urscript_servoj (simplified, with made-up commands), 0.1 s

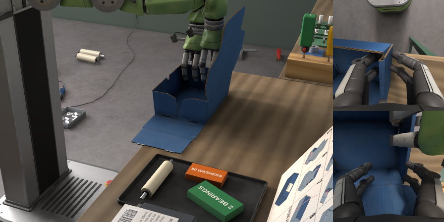R joints -28 25 49 21 40 -112 -24, 568 82 843, 2 8 -100, 1 100 8, 74, tips 18 -44 147, 18 46 147, -18 45 147, -18 -44 147. L joints -2 -19 68 49 53 -120 -46, 482 131 790, 1 -21 -98, 1 98 -21, 9, tips 19 13 145, 18 -12 144, -18 -12 144, -18 11 144. Torso joints 680. Base. Camera 933 -1233 1409, -33 82 -46, 93 38 1
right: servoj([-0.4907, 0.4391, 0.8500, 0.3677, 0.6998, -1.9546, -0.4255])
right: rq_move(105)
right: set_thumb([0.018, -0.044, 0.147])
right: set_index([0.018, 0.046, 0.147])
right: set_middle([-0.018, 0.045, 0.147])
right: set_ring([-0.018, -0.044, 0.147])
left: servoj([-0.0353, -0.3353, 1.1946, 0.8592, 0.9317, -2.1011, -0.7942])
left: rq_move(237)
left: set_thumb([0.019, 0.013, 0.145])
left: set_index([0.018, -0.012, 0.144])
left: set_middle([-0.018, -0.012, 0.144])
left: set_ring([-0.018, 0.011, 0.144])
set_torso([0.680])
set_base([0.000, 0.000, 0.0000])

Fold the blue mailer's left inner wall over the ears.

right: servoj([-0.5132, 0.4729, 0.7966, 0.3403, 0.6324, -1.9502, -0.3968])
right: rq_move(110)
right: set_thumb([0.018, -0.051, 0.147])
right: set_index([0.018, 0.041, 0.150])
right: set_middle([-0.018, 0.043, 0.148])
right: set_ring([-0.018, -0.051, 0.147])
left: servoj([-0.0341, -0.3262, 1.1904, 0.8500, 0.9314, -2.1041, -0.7930])
left: rq_move(229)
left: set_thumb([0.019, 0.021, 0.148])
left: set_index([0.018, -0.019, 0.147])
left: set_middle([-0.018, -0.018, 0.147])
left: set_ring([-0.018, 0.017, 0.147])
set_torso([0.679])
set_base([0.000, 0.000, 0.0001])
